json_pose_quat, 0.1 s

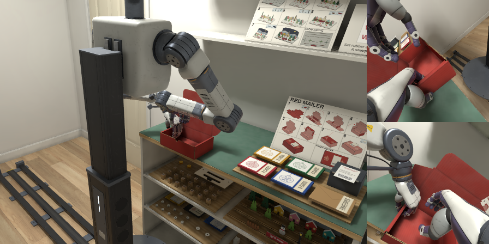R 339 32 989, 18 10 -98, 98 4 18, 49, tips 15 14 124, 21 78 125, 4 79 125, -12 79 122, -27 81 109. L 370 100 880, 0 0 -100, 6 100 0, 4, tips 16 -41 123, 20 -60 125, 4 -60 125, -13 -59 121, -27 -57 109. Base. Camera -675 -896 1590, 69 60 -40, 67 -74 4
{"right": {"position": [0.339, 0.032, 0.989], "rotation": [0.028, 0.685, 0.721, 0.099], "gripper": 0.049, "thumb": [0.015, 0.014, 0.124], "index": [0.021, 0.078, 0.125], "middle": [0.004, 0.079, 0.125], "ring": [-0.012, 0.079, 0.122], "little": [-0.027, 0.081, 0.109]}, "left": {"position": [0.370, 0.100, 0.880], "rotation": [0.002, -0.031, -1.000, 0.001], "gripper": 0.004, "thumb": [0.016, -0.041, 0.123], "index": [0.020, -0.060, 0.125], "middle": [0.004, -0.060, 0.125], "ring": [-0.013, -0.059, 0.121], "little": [-0.027, -0.057, 0.109]}, "base": [0.000, 0.000, 0.000]}

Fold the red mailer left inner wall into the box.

{"right": {"position": [0.369, -0.013, 0.997], "rotation": [0.010, 0.698, 0.716, 0.030]}, "left": {"position": [0.386, 0.077, 0.879], "rotation": [0.002, -0.033, -0.999, 0.000], "gripper": 0.000, "thumb": [0.018, -0.058, 0.116], "index": [0.020, -0.051, 0.121], "middle": [0.004, -0.056, 0.123]}}
